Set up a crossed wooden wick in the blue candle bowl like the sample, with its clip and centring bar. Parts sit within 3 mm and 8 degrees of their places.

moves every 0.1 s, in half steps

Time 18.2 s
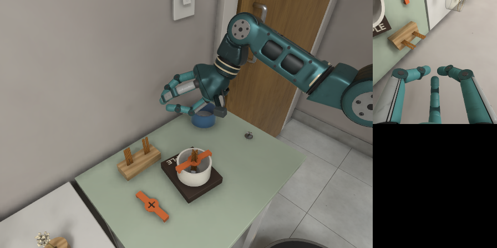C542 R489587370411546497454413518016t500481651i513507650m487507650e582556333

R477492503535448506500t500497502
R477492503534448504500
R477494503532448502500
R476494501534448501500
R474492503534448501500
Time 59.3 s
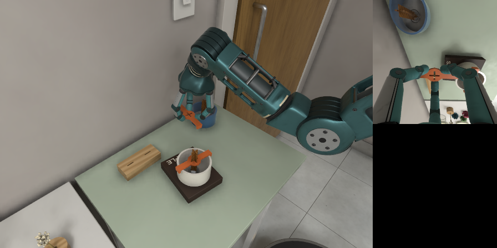C542 R504607382487599502511503401031t500477651i519511651m477513652e567574334

R544514598503512508500
R543508596503510508500
R541502590502510506500
R534494578501510504500i494498498m512492494
R530492563501508504500
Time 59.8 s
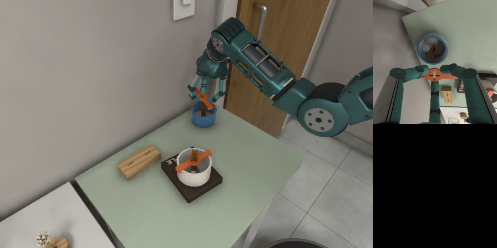C542 R516608408482598505500505400031t500477651i519511651m477513652e572573344

R520490545501506504500i494498498m512492494
R512492529i493497498m512492495
R506496513i493497497m511492495
Ri493497497m511492495
Ri493498497m512492495
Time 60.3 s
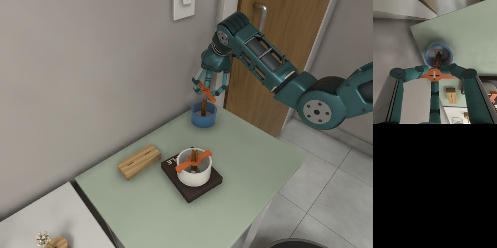C542 R518607414480598505498505400031t500477651i519511651m477513652e573571348

Ri494498498m512492495
Ri494498498m512492495
R499506498501500502500i493498498m512492495
R500514497i493498497m512492494
R502524499500498503500i493498497m512492495
R500532500499496506500i493498497m511492495
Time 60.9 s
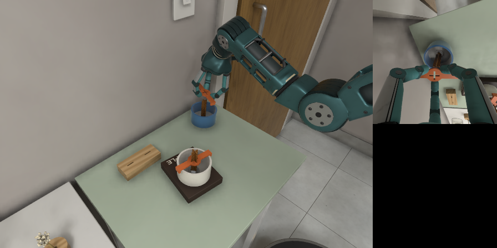C542 R518609413480598506498506400031t500477651i519511651m477513652e574572347

R502532499i493498498m511492495
R502526499501498504500i493498498m512492495
R500518500i493498497m512491494
R500512500i493498497m512491495
R500508500i493498497m512491495
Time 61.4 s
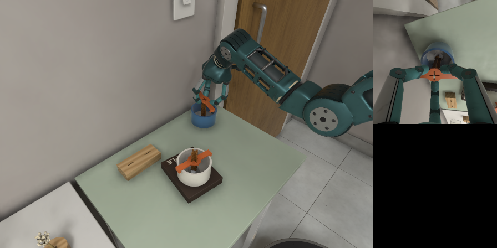C542 R518616413476597505500506400031t500477651i519511651m477513652e576574345

Ri494498497m512491494
Ri494498497m512491494
Ri494498497m512491494
R500500500i494498498m512491495
Ri494498498m512491494
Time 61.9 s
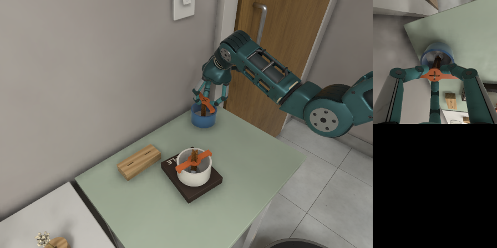C542 R518617413476597505500506400031t500477651i519511651m477513652e576574345

R500500500499500498500i494498498m512491494
R498502501498500494500i493498498m512491494
R498504501497500490500i493498498m512491495
R496510501495500484500i493498498m512491495
R496516501493502478500i493498498m512491495
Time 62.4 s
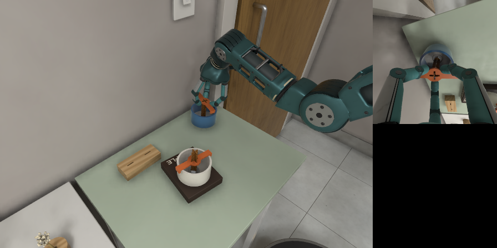C542 R518618413483599503500503400031t500477651i519511651m477513652e573572347

R496520501494502479500i494498497m512491494
R497524500496500485500i494498497m512491494
R500522500498500491500i494499497m512491494
R502518499500500497500i494499498m512491494
R500514497i494499498m512491494
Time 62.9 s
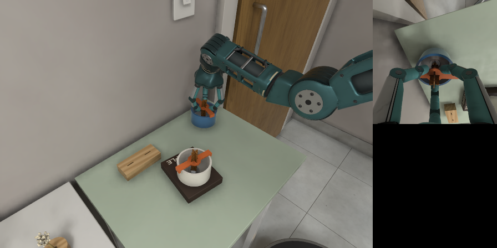C542 R518624414495600500500500400031t500477651i519511651m477513652e568567350

R500510497t500504499i495499499m509493496
R498504501t500501500i498500500m503498499
Rt500499500i501500500m499500500
Rt500499500
Rt500498500i502501500m499501500
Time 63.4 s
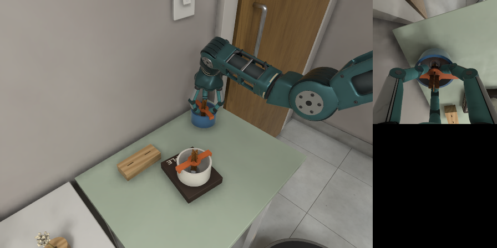C542 R518625413495600500500500400034t500476651i520512651m475514652e568567350

R502500499t500497500i502501500m499501500
Rt500496500i504502500m497502500
hold
Rt500497500i504502500m499501499
Rt500497501i503502501m499500500
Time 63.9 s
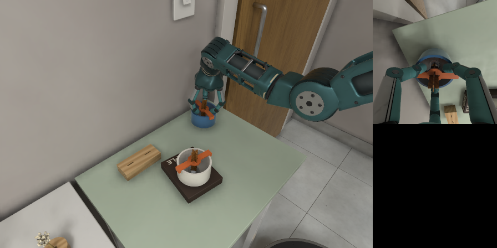C542 R518625413495600500500500400043t500471651i524514651m472516652e568568350

R500496500i503502501
R500490500i503502501
R500476500i503502501
R500462500t500498500i503502501m499501500
R505452496502500503500t500497500
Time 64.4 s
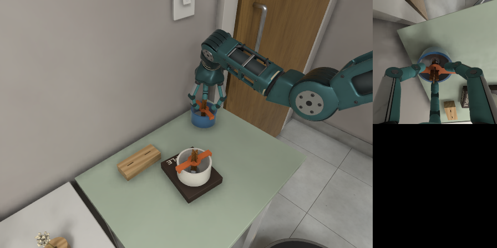C542 R518619413495600500500500400048t500468652i528516652m471517652e568567350

R508444491507500505500t500497500i502501500m498501500
R516446482510500510500t500497500i503502500m497501500
R521450475515500516500
R529458469520500520500t500496500i504502500m497502500
R532464467522500521500
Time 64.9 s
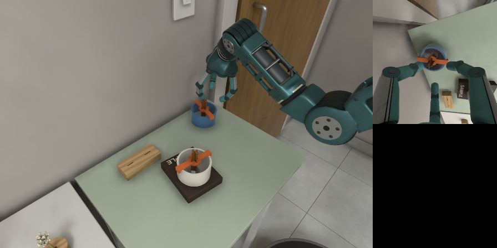C542 R523605408481597514499514401057t500463652i532519653m468518653e576576342

R531472468520500520500
R527476473518500516500
R518482481513500513500
R511488489507500509500
R506494495
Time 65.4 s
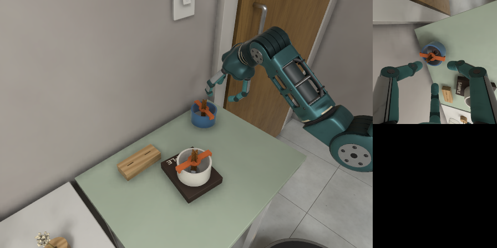C542 R528600403469591526496527404060t500462652i533519653m467519653e587583331

hold
hold
hold
hold
hold
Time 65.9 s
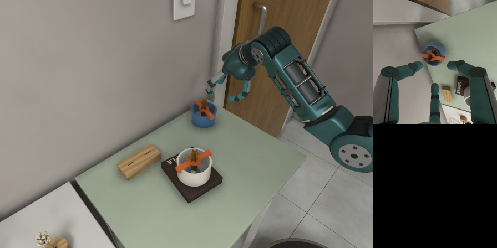C542 R528600403469592526496526404060t500462652i533519653m467519653e587584331

hold
hold
hold
hold
hold
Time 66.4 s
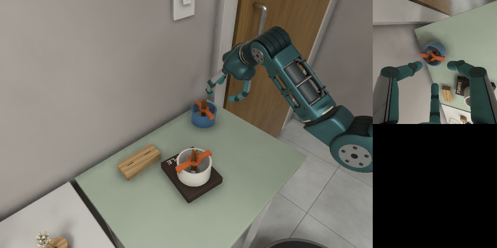C542 R528600403469592526496526404060t500462652i533519653m467519653e587584331

done
